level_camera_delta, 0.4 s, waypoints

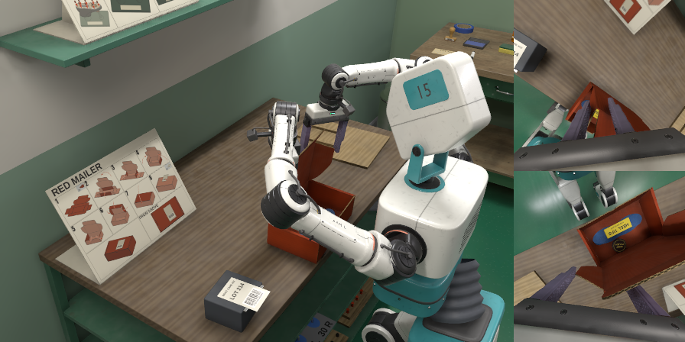R 195 891 1478, -10 99 6, -91 -7 -40, 110. L 62 891 1282, -3 98 18, -25 -18 95, 42. Base. Camera 1106, 0 55 84, 100 0 0

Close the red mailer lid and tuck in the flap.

R494502476498516502499 L502500504501500500499 B500500500
